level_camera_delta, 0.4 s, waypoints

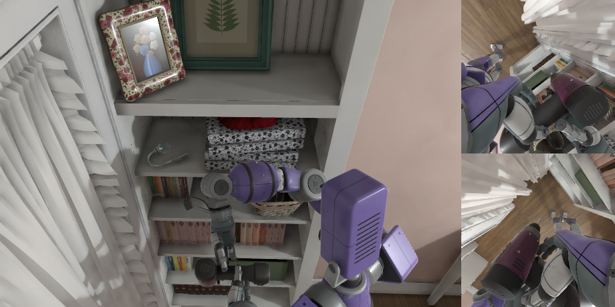R -26 843 468, 18 27 -95, 0 96 28, 75, tips 15 1 124, 24 92 125, 6 92 125, -10 41 66. L 7 837 453, 4 4 100, 7 -100 4, 36, tips 15 -23 124, 20 -74 126, 4 -73 126, -13 -77 121. Camera 2285, -1 68 74, 100 1 0

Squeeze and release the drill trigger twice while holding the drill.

R501500500500500500469t500517500i500483500m500485500r500500500 L501498500500500501485t495459482i500529491m500516495r501506499
